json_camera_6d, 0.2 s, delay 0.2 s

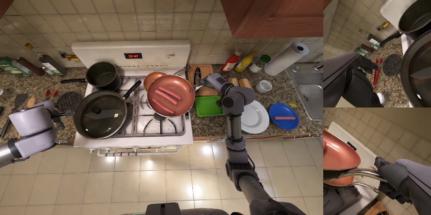R 232 -129 673, -27 1 96, -44 -89 -11, 0, tips 54 100 77, 21 41 67, 5 44 64, -12 45 58, -29 47 65. L -478 44 544, -27 49 83, 56 78 -27, 96, tips 15 12 123, 26 -105 124, 5 -106 125, -16 -106 122, -40 -102 103. Base. Camera 817, 0 -36 -93
{"right": {"position": [0.232, -0.129, 0.673], "rotation": [-0.859, 0.452, -0.241, -0.438, -0.892, -0.112], "gripper": 0.000, "thumb": [0.054, 0.100, 0.077], "index": [0.021, 0.041, 0.067], "middle": [0.005, 0.044, 0.064], "ring": [-0.012, 0.045, 0.058], "little": [-0.029, 0.047, 0.065]}, "left": {"position": [-0.478, 0.044, 0.544], "rotation": [0.782, -0.390, 0.486, 0.560, 0.782, -0.273], "gripper": 0.096, "thumb": [0.015, 0.012, 0.123], "index": [0.026, -0.105, 0.124], "middle": [0.005, -0.106, 0.125], "ring": [-0.016, -0.106, 0.122], "little": [-0.040, -0.102, 0.103]}, "base": [0.000, 0.000, 0.000]}

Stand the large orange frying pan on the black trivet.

{"right": {"position": [0.317, -0.152, 0.668], "rotation": [-0.963, 0.203, -0.175, -0.192, -0.978, -0.077], "gripper": 0.000, "thumb": [0.054, 0.100, 0.077], "index": [0.022, 0.044, 0.062], "middle": [0.005, 0.046, 0.059], "ring": [-0.012, 0.047, 0.056], "little": [-0.029, 0.047, 0.064]}, "left": {"position": [-0.478, 0.043, 0.544], "rotation": [0.781, -0.390, 0.487, 0.560, 0.782, -0.272], "gripper": 0.096, "thumb": [0.015, 0.012, 0.123], "index": [0.026, -0.105, 0.124], "middle": [0.005, -0.106, 0.125], "ring": [-0.016, -0.106, 0.122], "little": [-0.040, -0.102, 0.103]}, "base": [0.000, 0.000, 0.000]}
